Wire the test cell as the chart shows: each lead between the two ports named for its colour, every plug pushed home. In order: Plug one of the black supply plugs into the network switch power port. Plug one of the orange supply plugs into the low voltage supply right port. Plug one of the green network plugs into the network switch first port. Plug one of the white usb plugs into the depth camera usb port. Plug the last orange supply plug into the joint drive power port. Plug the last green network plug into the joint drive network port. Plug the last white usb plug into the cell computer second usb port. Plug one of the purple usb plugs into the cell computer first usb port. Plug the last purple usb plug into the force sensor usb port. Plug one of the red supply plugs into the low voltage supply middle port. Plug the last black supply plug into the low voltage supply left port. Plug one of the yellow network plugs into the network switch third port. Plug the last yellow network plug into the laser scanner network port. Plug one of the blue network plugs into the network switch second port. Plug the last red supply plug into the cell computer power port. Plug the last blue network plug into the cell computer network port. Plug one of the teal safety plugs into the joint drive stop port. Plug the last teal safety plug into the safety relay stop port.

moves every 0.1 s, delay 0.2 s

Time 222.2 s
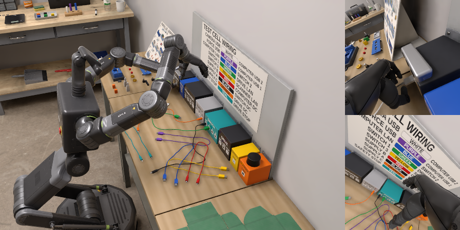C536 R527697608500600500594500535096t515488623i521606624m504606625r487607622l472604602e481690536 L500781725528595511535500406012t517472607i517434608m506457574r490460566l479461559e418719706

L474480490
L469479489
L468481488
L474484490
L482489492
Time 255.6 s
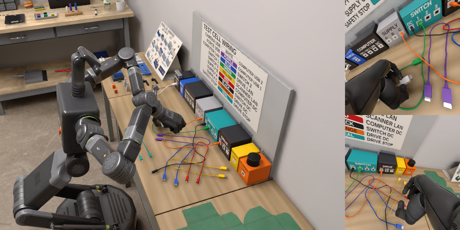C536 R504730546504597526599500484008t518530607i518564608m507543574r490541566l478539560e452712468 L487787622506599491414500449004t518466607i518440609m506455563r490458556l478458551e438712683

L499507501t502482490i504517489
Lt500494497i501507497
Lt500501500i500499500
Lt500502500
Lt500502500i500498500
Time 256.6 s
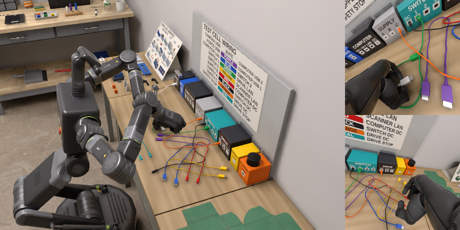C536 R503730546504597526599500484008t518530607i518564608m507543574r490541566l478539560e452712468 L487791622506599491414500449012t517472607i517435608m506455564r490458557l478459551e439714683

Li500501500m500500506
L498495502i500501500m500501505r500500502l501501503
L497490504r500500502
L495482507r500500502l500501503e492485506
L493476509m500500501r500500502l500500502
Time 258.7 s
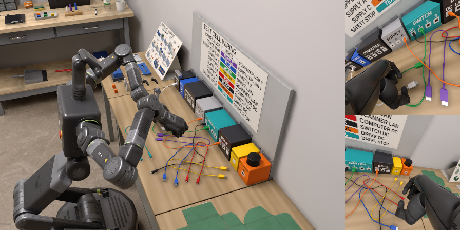C536 R508730535504597525599500484008t518530607i518564608m507543574r490541566l478539560e457712455 L488776616506599491414500449013t517473607i517433608m506457574r490460566l479461559e436704676

B500443499
B500440499
B499439499
B499437499
B499437499
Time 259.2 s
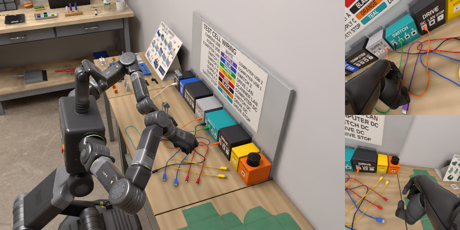C536 R518730506504597526599500483008t518530607i518564608m507543574r490541566l478539560e467712425 L498776588505599491414500450013t517473607i517433608m506457574r490460566l479461559e447704647

B499438499
B499441499
B500444499
B500449499
B499455499
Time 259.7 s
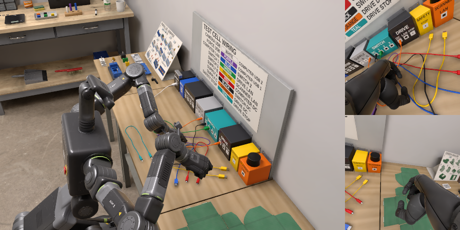C536 R529730475504596526599500483008t518530607i518564608m507543574r490541566l478539560e478712395 L509776556505599491413500450013t517473607i517433608m506457574r490460566l479461559e458704616

B499462499
B500468499
B500477499
B500485500
hold
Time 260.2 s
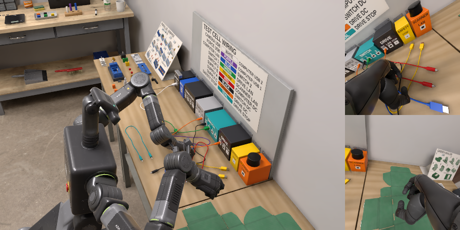C536 R535730454505596526599500483008t518530607i518564608m507543574r490541566l478539560e484712376 L517776535506599491413500450013t517473607i517433608m506457574r490460566l479461559e465704598

hold
hold
hold
hold
hold
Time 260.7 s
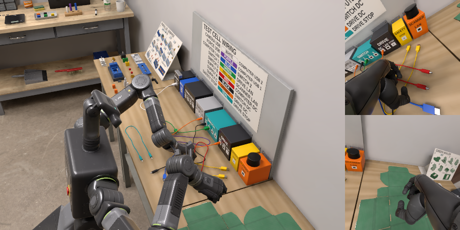C536 R536730453505597525599500483008t518530607i518564608m507543574r490541566l478539560e484712375 L517776534506599491413500450013t517473607i517433608m506457574r490460566l479461559e466704596

hold
hold
hold
Lt500502503i499497505
L499499500t501511512i498486514
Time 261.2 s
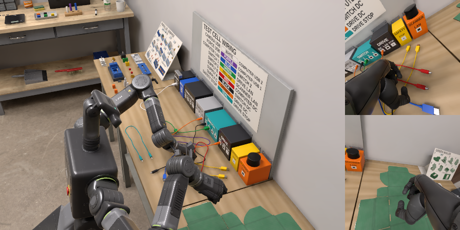C536 R536730452505597526599500483008t518530607i518564608m507543574r490541566l478539560e484712375 L518776533505599491413500450013t517473607i517433608m506457574r490460566l479461559e466704596

Lt501524517i498472516
Lt500532513i499469509
Lt499528505i500480503
Lt497516499i501489499
Lt497507498
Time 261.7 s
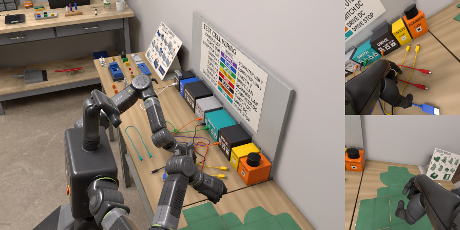C536 R536730452505597526599500483008t518530607i518564608m507543574r490541566l478539560e484712375 L518776533505599491413500450057t518501625i515401625m506456574r490460566l479461559e466704596

Lt498502499
L499499501t499494501i500502500
L498499506t500487502i500507502
L497498512499501499500t500483501i500512501
L496498521498502499500t500487500i500515501
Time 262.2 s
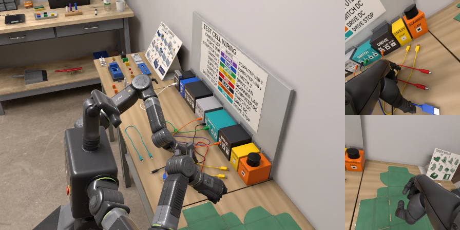C536 R536730452505597526599500483008t518530607i518564608m507543574r490541566l478539560e484712375 L518776533505599491413500450067t515509624i516396624m506456574r490460566l479461559e465704597

L495498528497503498500t500489500i500512500
L494498532496504498500t500489500i500512500
L494498533496504498500t500485500i500512500e467505531
L494497533496504498500t500487500i500512500
L494497533497503498500t500490500i500512500
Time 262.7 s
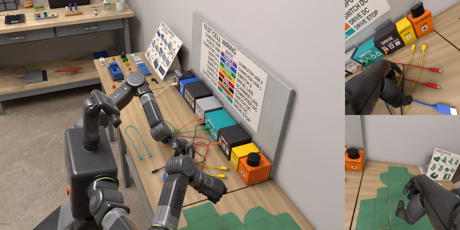C536 R536730452505597526599500483008t518530607i518564608m507543574r490541566l478539560e484712375 L516775545507599487411500454036t515487625i516416625m506456574r490460566l479461559e453707610

L494497533497503498500t500499500i500506500
L494498534497503499500t500493498i500510498m500500499r500500499
L494498534496504499500t500501500i500502500m500500501r500500501e462508520
L494498533496504498500t500497500i500503500m500500501
L495497533496503498500t501493499i501507499m500500499r500499500
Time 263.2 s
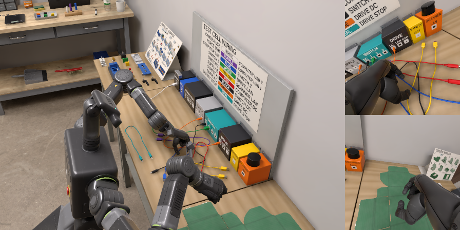C536 R536730452505597526599500483008t518530607i518564608m507543574r490541566l478539560e484713375 L514775561509598481409500459015t515475624i516432625m506456574r490460565l479461559e435712622

L494498533496503499500t502475492i503524492m500500497r500500497l500499498
L495498533497503499500t499500500i499499500m499500500r501500500l500500501
L495498533497504498500t499507502i498492502m500500501r500500501l500500501
L495498533496504498500i498487504m500500502
L494497533496503499500
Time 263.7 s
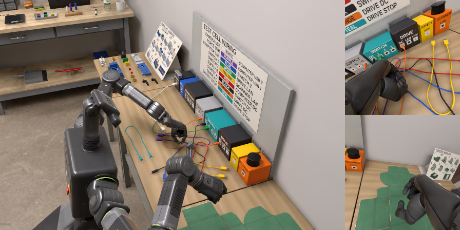C536 R536730452505597526599500483008t518530607i518564608m507543574r490541566l478539560e484712375 L511774577510596474406500465000t516464622i516442623m506457573r490460565l478461559e418717628

L495497533496503499500e476505504
L495497533497503499500
L495498533497504499500
L495498533497504499500
L495498533496504499500
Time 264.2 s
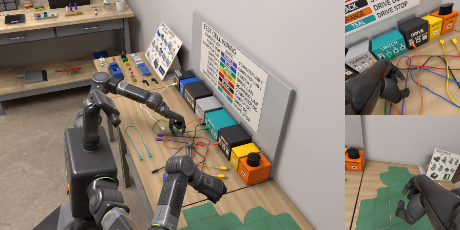C536 R536730452505597526599500483008t518530607i518564608m507543574r490541566l478539560e484712375 L509773593510594467404500471013t515473624i515434625m506457574r490460566l478461560e406720629

L495498533496503499500
L495498533496503499500
L495498533497503499500
L495498532497504499500
L495497531497504499500
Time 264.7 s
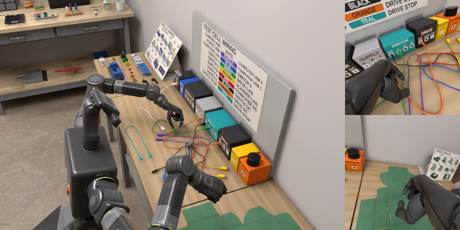C536 R536730452505597526599500483008t518530607i518564608m507543574r490541566l478539560e484712375 L507772609509591460403500476013t515473624i515434625m506457574r490460566l478461560e400724630

L496498526497503499500
L497498519498502499500
L498499510
hold
hold
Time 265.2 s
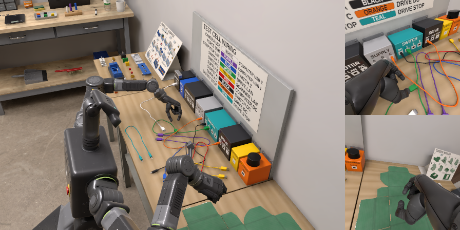C536 R536730452505597526599500483008t518530607i518564608m507543574r490541566l478539560e484712375 L505772622509589456402500481013t515473624i515434625m506457574r490460566l478461560e400726630

hold
hold
hold
L500499499
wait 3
L500504497500498500500
L500510494500495500500
L500517490500491501500
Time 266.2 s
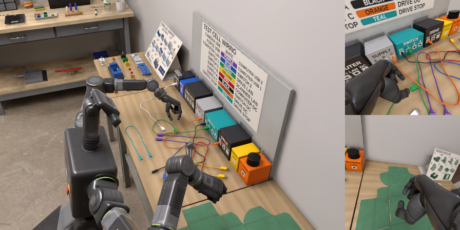C536 R536730452505597526599500483008t518530607i518564608m507543574r490541566l478539560e484712375 L505772622509589456402500481013t515473624i515434625m506457574r490460566l478461560e400726630

L500521488500489500500e495500500
L500521488500491500500e498499500
L500518490500494500500
L501515494500497500500
L501513496
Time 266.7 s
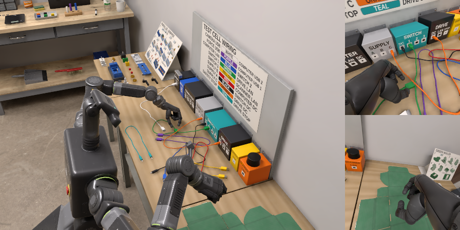C536 R536730452505597526599500483008t518530607i518564608m507543574r490541566l478539560e484712375 L505782617514589457406500467013t515473624i515434625m506457574r490460566l478461560e398726630

L500509498
L500505499
L499502499
hold
hold
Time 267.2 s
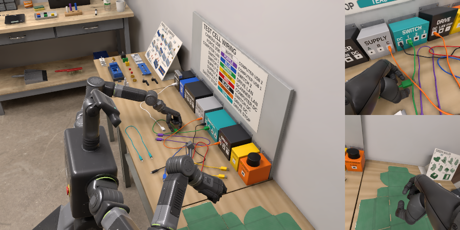C536 R536730452505597526599500483008t518530607i518564608m507543574r490541566l478539560e484712375 L506786616515589458406500466013t515473624i515434625m506457574r490460566l478461560e399727630

L500499500t500497500i500502500
Lt500495500i500504500
Lt500495500i500504500
Lt500496500i500504500
Lt500496500i500505500
Lt499496500i500505500
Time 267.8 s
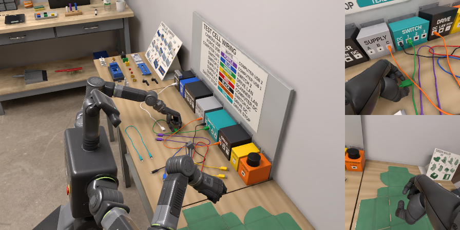C536 R536730452505597526599500483008t518530607i518564608m507543574r490541566l478539560e484712375 L506786616515589458406500466007t515469624i516437625m506457574r490460566l478461560e399727630

Lt499500500i500501500
Lt501485495i502515495m500500498r500500498l501500499
Lt504471487i506529486m500500497r500500497l501500497
Lt505461479i508537478m500500497
L499499500m500500497r500500497l501500497
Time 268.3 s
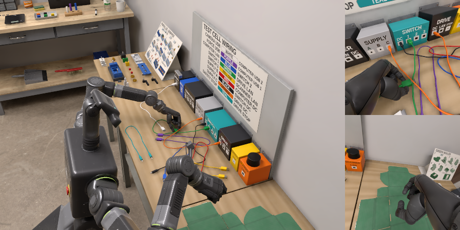C536 R536730452505597526599500483008t518530607i518564608m507543574r490541566l478539560e484712375 L506786616515589458406500466003t515466624i516440626m506456573r490460565l479461559e399727630

L498498502t505462479i508538477m500500497r500500497l501500497
L497498505m500500497
L496497509m500500497r500500497l500500498
L495496512t506463480m500500497l500500498
L496492510
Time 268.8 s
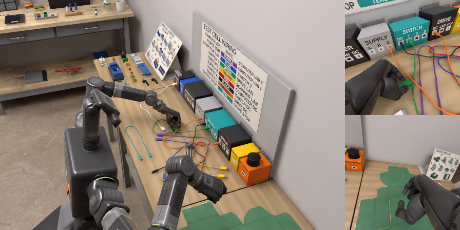C536 R536730452505597526599500483008t518530607i518564608m507543574r490541566l478539560e484712375 L505786617515589458406500466001t515464624i516440625m506456569r490460561l479461555e398727630

L498487506m500500497r500499498l500499498
L499479502
L499473501
L499475500m500499498r500499498l500499499
L500480499
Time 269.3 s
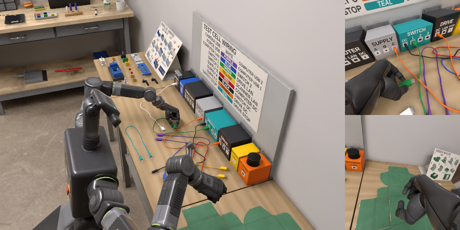C536 R536730452505597526599500483008t518530607i518564608m507543574r490541566l478539560e484712375 L504780621515589457406500466001t515464624i516440625m506456565r490459558l479460552e396727629

L500489499
Lr499498499l500499500
hold
hold
L502499495500496500500
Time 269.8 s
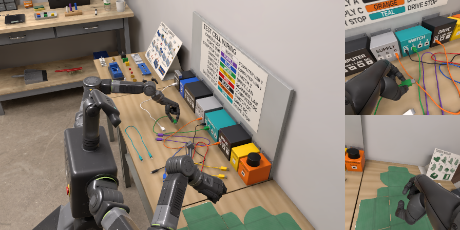C536 R536730452505597526599500483008t518530607i518564608m507543574r490541566l478539560e484712375 L504774621515589458406500466001t515464624i516440625m507455563r490457556l478458551e396726629

L506499489500492500500
L511498481500486500500
L515498476500482500500e511492501
L517497473500480500500e517488501
L517497472499479499500
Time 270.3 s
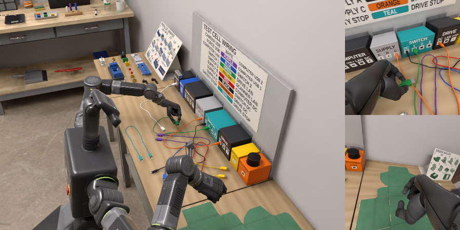C536 R536730452505597526599500483008t518530607i518564608m507543574r490541566l478539560e484712375 L508774615522589461413499451001t515464624i516440625m507455563r490457556l478458551e398725629

L517497473499479499500
L517497473500478499500
L518497473500478499500
L518497472500478499500
L518497472500479499500e549486489
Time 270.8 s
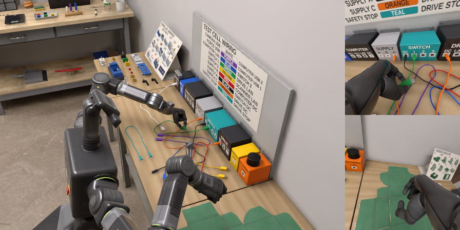C536 R536730452505597526599500483008t518530607i518564608m507543574r490541566l478539560e484712375 L518773602535589471435500424001t515464624i516441625m507455563r490457556l478458551e412720629

L517497472500479500500
L517497472500479500500
L517498472499478500500
L517498472500479499500
L517498472500479499500e552492468
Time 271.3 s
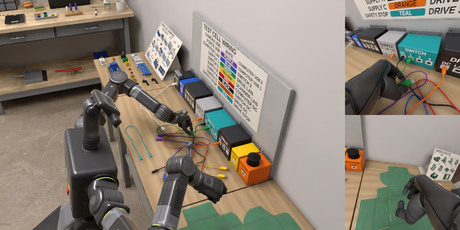C536 R536730452505597526599500483008t518530607i518564608m507543574r490541566l478539560e484712375 L527772589544589485467500406001t515464624i516441625m507455563r490457556l478458551e438714621

L518497473500479500500
L518497473500479500500t507463480i508538477
L518498473500479500500
L518498473500479499500
L518497473500479499500e538503455
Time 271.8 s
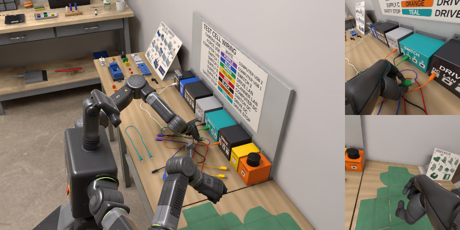C536 R536730452505597526599500483008t518530607i518564608m507543574r490541566l478539560e484712375 L536772576546589501502500400002t516464624i516441625m507455563r490457556l478458551e461713604

L518497473500479500500
L518498475501481500500
L518501479500483499500
L519507489500488499500
L520512499500494499500
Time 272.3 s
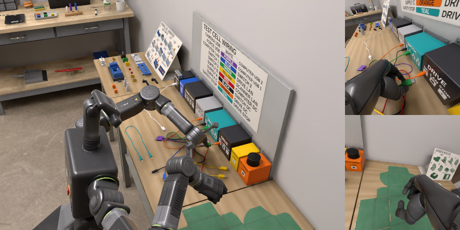C536 R536730452505597526598500483008t518530607i518564608m507543574r490541566l478539560e484712375 L546771564544588517535501406002t516464624i516441625m507455563r490457556l478458551e477716583

L517513505
L512510505
L506504503
hold
hold
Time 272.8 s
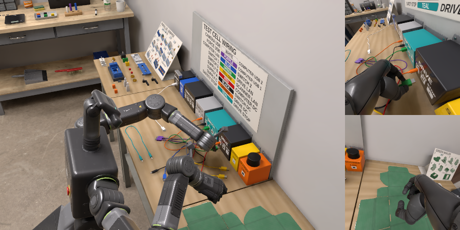C536 R536730452505597526599500483008t518530607i518564608m507543574r490541566l478539560e484712375 L553777565543588520540501409002t516464624i516441625m507455563r490457556l478458551e481721576

hold
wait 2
L498499501
hold
L498498502
hold
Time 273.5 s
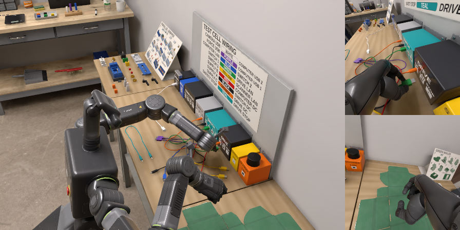C536 R536730452505597526599500483008t518530607i518564608m507543574r490541566l478539560e484712375 L553777564543588519540501408002t516464624i516441625m507455563r490457556l478458551e481721576

hold
L499499500
hold
L500500501
L503501502500501500500
L506502503501502500500
L509502504501503500500
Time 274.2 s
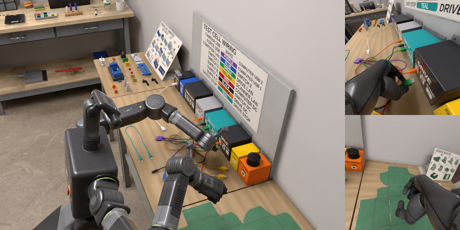C536 R536730452505597526599500483008t518530607i518564608m507543574r490541566l478539560e484712375 L554777565543588519540501408002t516464624i516441625m507455563r490457556l478458551e481721576

L510502505501504500500e503501494
L509500505e502498494
L507499504e502500494
L504499502
L502499501
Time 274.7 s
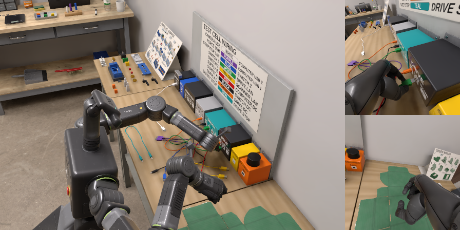C536 R536730452505597526599500483008t518530607i518564608m507543574r490541566l478539560e484712375 L558778567544588519536502407002t516464624i516441625m507455563r490457556l478458551e482721574

hold
hold
hold
L501499501
L503499501
L506500501500498500500
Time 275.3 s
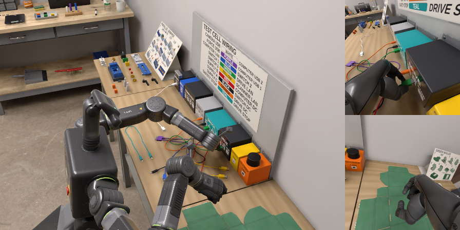C536 R536730452505597526599500483008t518530607i518564608m507543574r490541566l478539560e484712375 L559778567544588519536502407002t516464624i516441625m507455563r490457556l478458551e482722573

L509499500500497500500
L511499499500497499500
L512499499500498499500
L512500500500498499500t507466482e504510486
L511500501e503510490
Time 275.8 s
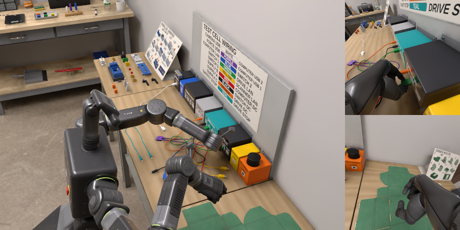C536 R536730452505597526599500483008t518530607i518564608m507543574r490541566l478539560e484712375 L562778567542588521540502408001t514462623i515438626m507455563r490457556l478458551e484724568

Lt507466481e502509495
hold
L506500500
hold
hold
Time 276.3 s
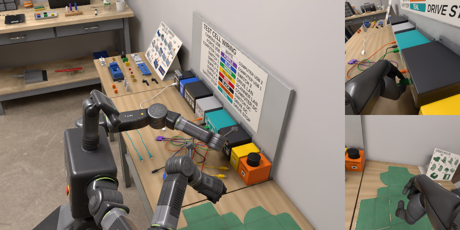C536 R536730452505597526599500483008t518530607i518564608m507543574r490541566l478539560e484712375 L564778567541588522542503409000t511459622i515435626m507455563r490457556l478458551e485727566

Lt510470483i510545475
hold
L504500501
L503500501e501505501
L502499501500501500500e500506500
L501499501500500500500e500506500
Lt505484493i504525491e500504499
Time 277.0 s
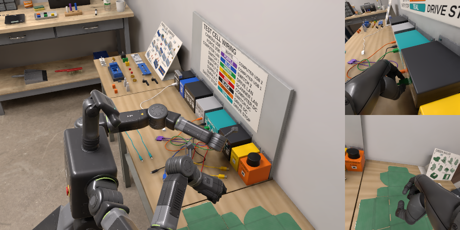C536 R536730452505597526599500483008t518530607i518564608m507543574r490541566l478539560e484712375 L564778567542588522542503409000t510458621i515435626m507455563r490457556l478458551e485728566

Lt499500500i500500501
Lt500501500i500499500
Lt500501500i500498500
Lt501502500i500499499
Lt500502500i500499499
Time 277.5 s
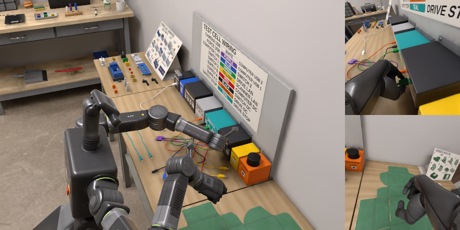C536 R536730452505597526598500483008t518530607i518564608m507543574r490541566l478539560e484712375 L564778567541588522542503409001t509460622i514432627m507455563r490457556l478458551e485729566

Lt500504500i500497499
Lt500503500
L498497500t501504500i500499500m500500501r500501501l500500501
L496494500t503506501i501503500m500501505r500502503l501502503
L494490499t504506502i501505500m500502507r501503504l500501503
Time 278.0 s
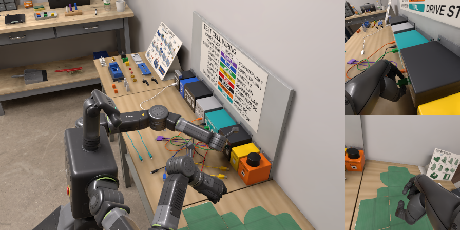C536 R536730452505597526599500483008t518530607i518564608m507543574r490541566l478539560e484712375 L564778567542588522542503409007t510464622i514428625m507455563r490457556l478458551e485729566

L490485498t503505502m500501508r500501506l501502505
L484481495499500500500t502503502i500503500r500501504l500501503
L477480493m500499503l500500502
L471479490498500500500t501501501m500500502r500500502l500500502
L467480489t501501500r500500502
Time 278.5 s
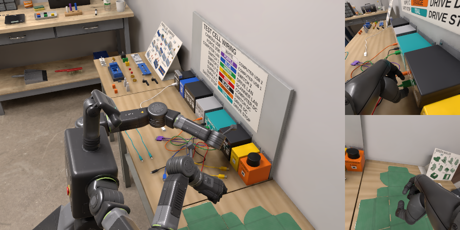C536 R536730452505597526599500483008t518530607i518564608m507543574r490541566l478539560e484712375 L560772565542588521542502409011t514471624i515433626m507457572r490460562l478461556e483725572

L470482490499499500500r500500502e493487515
L476487493499499500500r500500502l501500501e495484509
L485492496l501500501e496487505
Le498493501
hold
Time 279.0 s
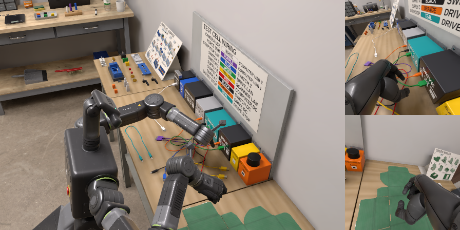C536 R536730452505597526599500483008t518530607i518564608m507543574r490541566l478539560e484712375 L547764561542588520542500409012t515472624i515434626m507457574r490460565l479461559e480719579

hold
hold
B500503500
B500511500
B500523500
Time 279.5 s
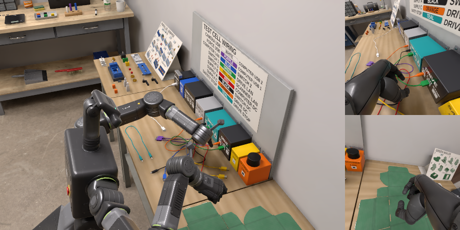C536 R536730452505597526599500483008t518530607i518564608m507543574r490541566l478539560e484712375 L546764560542589520542500409012t515472624i515434626m507457574r490460566l479461559e479718579

B500536500
R497497505 B500547500
B500554500
B500560500
B500564500
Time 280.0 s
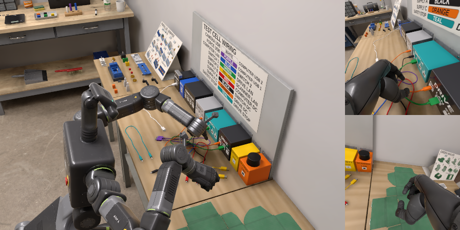C536 R529730472505597525599500483008t518530607i518564608m507543574r490541566l478539560e478712394 L539764580542589520542500409012t515472624i515434626m507457574r490460566l479461559e472718599

B500566500
B500563500
B500559500
B499554500
B499546500
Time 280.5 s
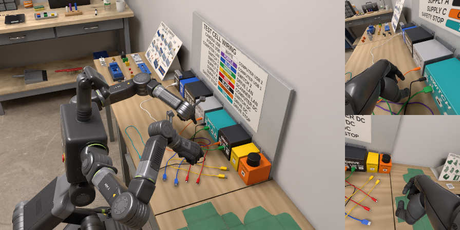C536 R518730504505597525599500483008t518530607i518564608m507543574r490541566l478539560e466712426 L528764612542589520542500409012t515472624i515434626m507457574r490460566l479461559e461718630

B500535500
B500523500
B500511500
hold
hold
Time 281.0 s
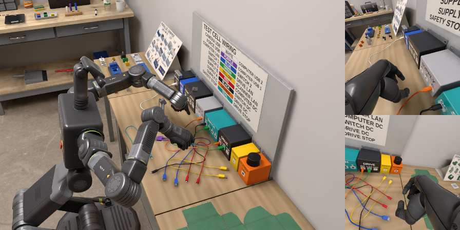C536 R512730520505597525599500483008t518530607i518564608m507543574r490541566l478539560e460712441 L522764628542589519542500409012t515472624i515434626m507457574r490460566l479461559e455718646

hold
hold
hold
Li499499500
R499499500 Lt500507502i499491502
